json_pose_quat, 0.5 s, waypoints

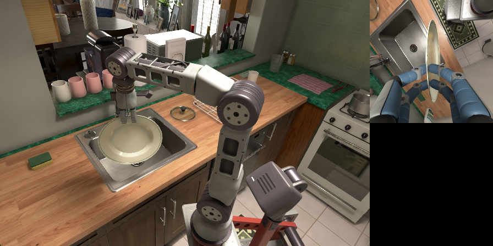R 592 -261 380, -1 -17 -98, -1 98 -17, 0, tips 18 -12 144, 18 2 144, -18 4 145, -18 -10 144. Base. Camera 551 481 920, -19 -78 -60, -98 18 7
{"arm": {"position": [0.592, -0.261, 0.380], "rotation": [0.005, 0.002, -0.996, 0.087], "gripper": 0.000, "thumb": [0.018, -0.012, 0.144], "index": [0.018, 0.002, 0.144], "middle": [-0.018, 0.004, 0.145], "ring": [-0.018, -0.010, 0.144]}, "base": [0.000, 0.000, 0.000]}

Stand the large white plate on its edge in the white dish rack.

{"arm": {"position": [0.592, -0.261, 0.382], "rotation": [0.005, 0.002, -0.996, 0.088], "thumb": [0.018, 0.006, 0.134], "index": [0.018, -0.031, 0.118], "middle": [-0.018, -0.033, 0.115], "ring": [-0.018, 0.023, 0.123]}, "base": [0.000, 0.000, -0.200]}
